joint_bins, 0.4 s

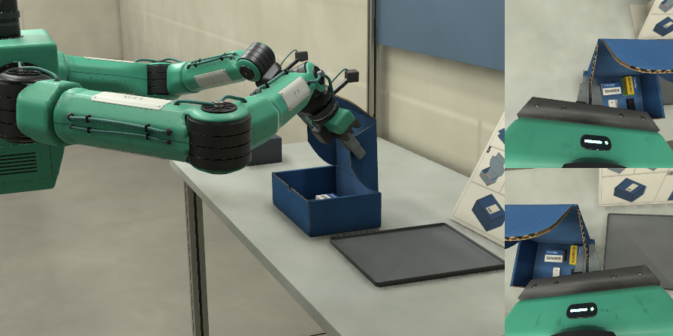R joints 84 47 -82 98 58 -64 45, 741 -229 179, 63 12 -76, 20 -98 1, 2. L joints 77 21 -72 90 46 -79 53, 743 22 185, 63 -13 -77, -21 -98 -1, 2. Torso joints 632. Base. Camera 45 -1727 602, 28 92 -27, 95 -30 -3

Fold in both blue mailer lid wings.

123 115 126 140 83 95 203 0 126 111 121 129 91 97 186 1 128 128 128 128
